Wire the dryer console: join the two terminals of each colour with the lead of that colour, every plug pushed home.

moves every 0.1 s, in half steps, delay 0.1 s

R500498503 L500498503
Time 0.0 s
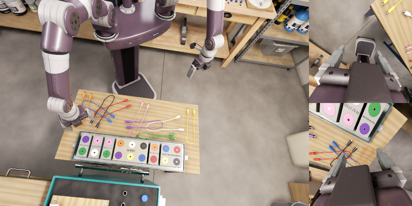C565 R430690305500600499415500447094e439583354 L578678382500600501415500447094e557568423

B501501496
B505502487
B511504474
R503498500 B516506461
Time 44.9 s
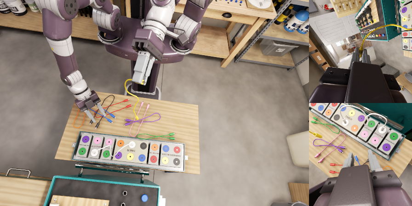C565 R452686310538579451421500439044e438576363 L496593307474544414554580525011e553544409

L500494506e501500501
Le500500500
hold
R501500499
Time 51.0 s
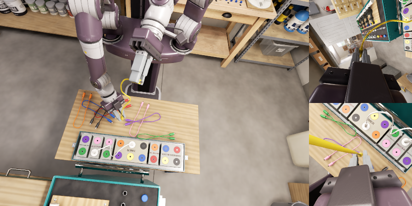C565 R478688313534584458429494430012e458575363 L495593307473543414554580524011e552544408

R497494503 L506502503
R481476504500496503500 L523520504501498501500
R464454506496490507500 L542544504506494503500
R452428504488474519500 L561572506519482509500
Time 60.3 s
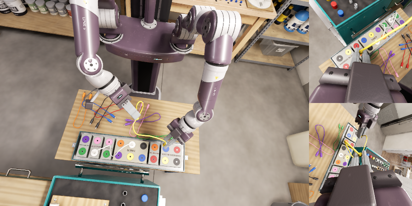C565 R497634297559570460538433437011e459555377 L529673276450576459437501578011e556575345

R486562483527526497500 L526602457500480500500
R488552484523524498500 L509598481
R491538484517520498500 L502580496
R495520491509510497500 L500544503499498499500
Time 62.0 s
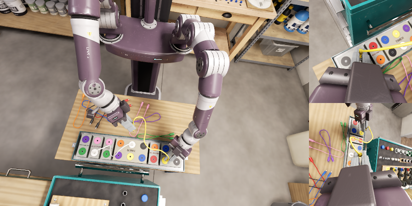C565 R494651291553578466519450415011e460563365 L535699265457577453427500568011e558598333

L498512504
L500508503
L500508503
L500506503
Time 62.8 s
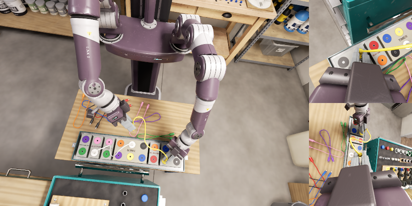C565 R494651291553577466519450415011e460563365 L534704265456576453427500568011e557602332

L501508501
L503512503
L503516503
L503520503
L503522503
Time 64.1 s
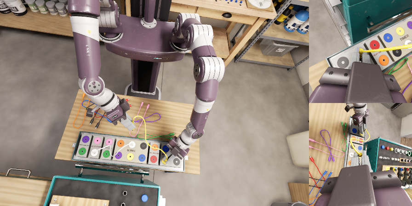C565 R493650292553577466519450416011e460563364 L534706265455574451427501568011e558605331

L499502496501500499500
hold
hold
hold
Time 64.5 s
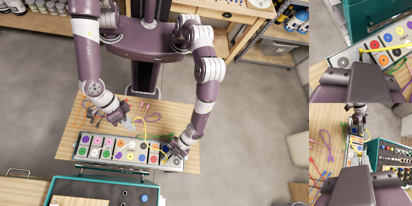C565 R494651291553577466519450415011e460563365 L534706265454575452427500569011e558604331

hold
L502500496
hold
hold
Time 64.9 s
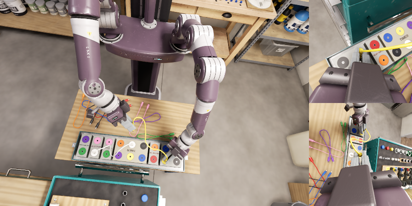C565 R493651291553577466519450415011e460563365 L534706265454575452427500569011e558604332

L499498501500500500500
hold
hold
hold
L500496503
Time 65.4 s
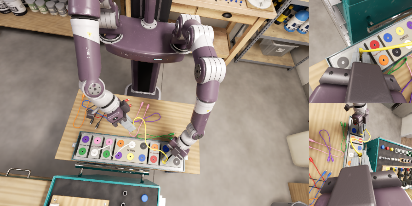C565 R494651291553578466519450415011e460563365 L534706265454575452427499569011e558604332

hold
hold
hold
hold
hold
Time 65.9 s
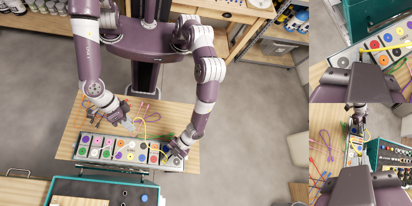C565 R494651291553578466519450415011e460563365 L534706265454575452427499569011e558604332

hold
hold
L500498503500500500519
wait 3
L500496503
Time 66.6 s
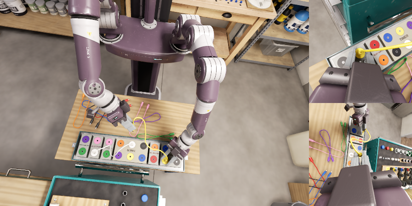C565 R494651291553578466519450415011e460563365 L534706265454575452427499569030e558604332

L508474512499500499500
L519446520
L530422535
L539404548
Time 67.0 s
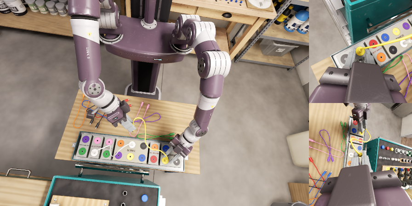C565 R494651291553578466519450415011e460563365 L537698268455575452427500569030e559598334

L547400560501500499500
L551406567504498499500
L554416573506498497500
R499500499 L559424579506500497500
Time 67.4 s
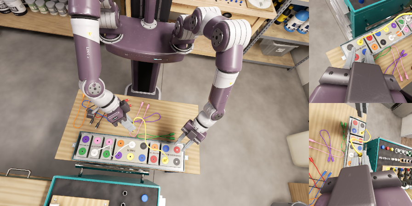C565 R494651291553578466519450415011e460563365 L550675282457576452426500567030e566573349

R495512477503508497500 L566436583506500497500
R495530450510518493500 L571446587504500496500
R494554429522536485500 L573454590504500493500
R494574421530554480500 L575460592507500493500
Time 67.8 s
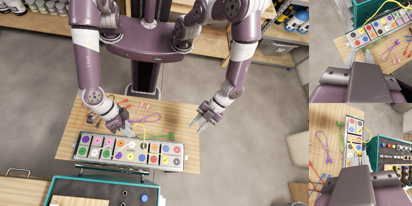C565 R493655284553578466509455411011e460567360 L563664298459578453426501567030e571563360

R494596435537562482500 L576460593509496492500
R493612457542562483500 L577460595512494489500
R491618476540558484500 L577458595516492488500
R491620487536550486500 L577460595520490487500
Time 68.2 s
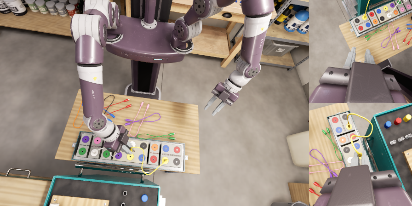C565 R492677271549580467464485408011e460585345 L580655317466583456424502564030e574554376

R493606496523532489500 L566466583517492489500
R494586500509514495500 L551472567512496495500
R496548501 L530484541
R497516503
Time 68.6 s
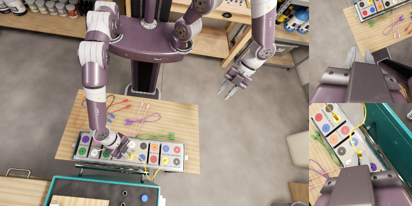C565 R491698269549582470447500415011e460603338 L593648332472589463421501561030e573549388

L500500506501500499500
hold
hold
hold
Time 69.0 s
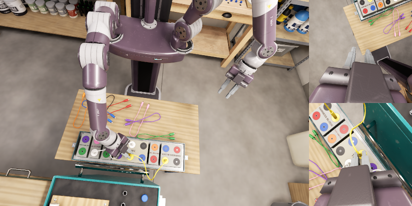C565 R491699269548582469447500415011e460605338 L594648333473589463421501561030e573549389

hold
L500496503
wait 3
R499502499
R499506496
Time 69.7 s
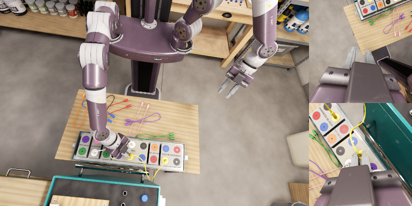C565 R491699269549582469447500415011e460605338 L594648333473589464421501561030e573548389

R497508497
R499506499
R499508501
R500508503
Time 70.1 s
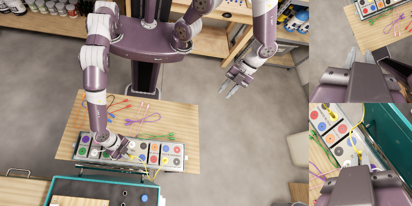C565 R491701268549582469447500415011e460607337 L594648333473589464421501561030e573548389

R497506503
R499506501
R499506501
hold
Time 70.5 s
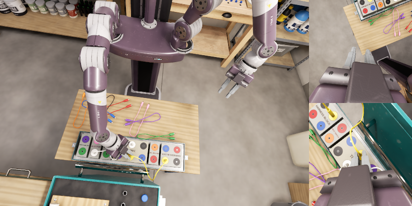C565 R491702268549582469447500415011e460609337 L594648333473589463421501561030e573548389

hold
R499506501
R499510501
R499516501
R499518501
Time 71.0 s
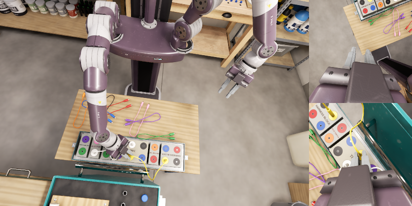C565 R491702268549582469447500415011e460609337 L594648333473589463421501561030e573549388

R499522501
R499526501
R499530501
R499528501
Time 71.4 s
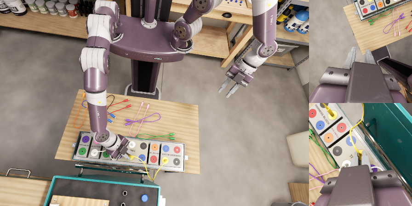C565 R491704268549581469447500415011e460611337 L594648333473589463421501561030e573549388

R499532501
R499536501
R499542501
R497504494500500500500
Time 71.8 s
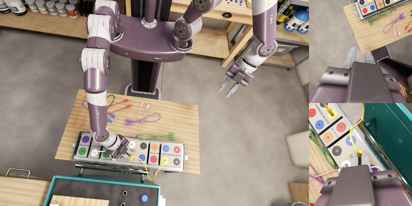C565 R491704268550580468447499415011e460612337 L594648334473589463421501561030e573548388

hold
R499504496501500501500
hold
hold
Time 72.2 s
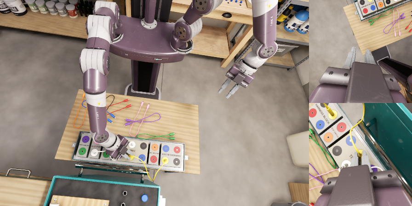C565 R491704268551581469448500415011e459611337 L594648333473589464421501561030e573549388

hold
R497502494
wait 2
R499500501500500500500
hold
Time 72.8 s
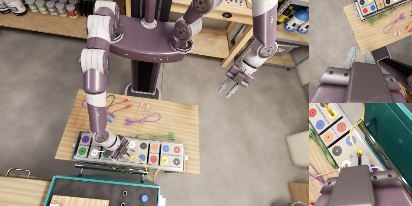C565 R491704268550581469448500415011e459611337 L594648333473589463421501561030e573549388

hold
hold
R500498503
hold
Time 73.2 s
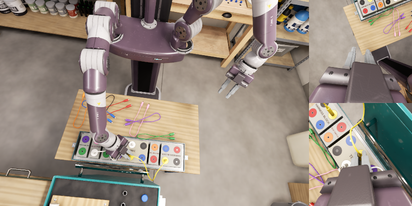C565 R491704268551581469448500415011e459610337 L594648333473589464421501561030e573548389

hold
hold
R497498503500500500519
hold
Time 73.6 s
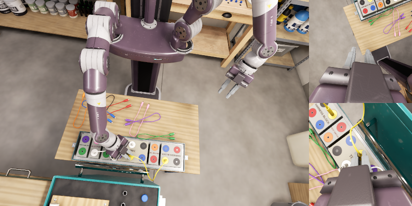C565 R491704268550581469447500415011e460610337 L594648333473589464421501561030e573548389

hold
R500498503
R497492503499500499500
R483468508
R470438515
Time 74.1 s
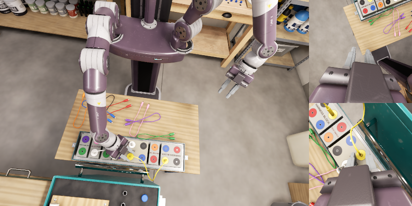C565 R491703268550581469447500415030e459610337 L594648333473589464421501561030e573548389

R461404523499500501500
R457386530496494507500
R459390530487476518500
R465404527478458532496
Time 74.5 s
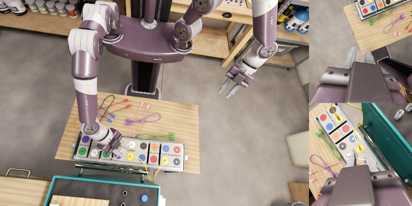C565 R483685273549581468448497414030e455592342 L594648333473589464421501561030e573548389

R476424525473444539500
R486440524472436543500
R495450527473432542500
R503456530476430539500
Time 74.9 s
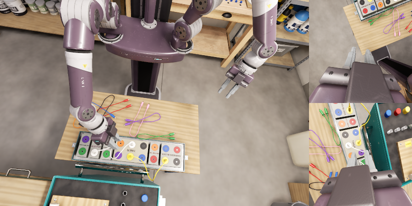C565 R478669278538587468487471405026e456576351 L594648333473589464421501561030e573549389

R511464536480428538500
R518470537482424533500
R528478542486422526500
R537488542489422518500
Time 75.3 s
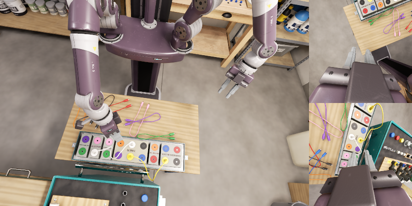C565 R480661285530591472546460421026e460569358 L594648333473589464421501561030e573548389

R545496543491420508500
R555502542493420498500
R564510539491424487500
R568518535488428476500
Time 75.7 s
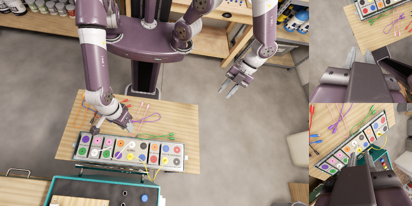C565 R490660294535592484585461464026e463567359 L594648333473589464421501561030e573548389

R570524528483434470500
R571528521479440465500
R569536515472442464500
R566542512466442463500
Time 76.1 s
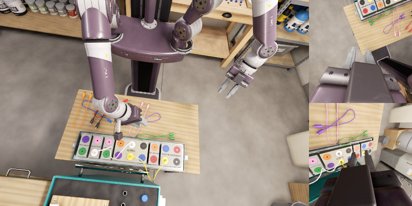C565 R506665299557582496582444514026e465574354 L594648333473589464421501561030e573548389

R563548506460442466500
R559552502456440470500
R551554499450440473500
R544556497447442475500
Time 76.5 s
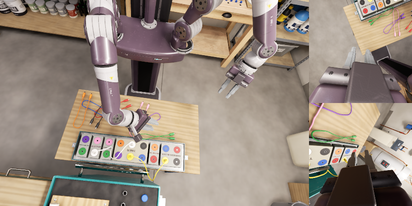C565 R520675301574568505550440562026e469589347 L594648333473589463421501561030e573548389

R536556494444442481500
R530560494443442485500
R529566493441444487500
R526572492445450488500
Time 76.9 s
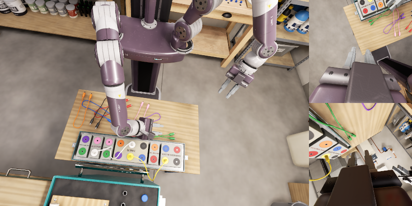C565 R529688299578561514507470595026e472607341 L594648333473589463421501561030e573548389

R519576494461466493500
R513570496477484496500
R507542499490496498500
hold
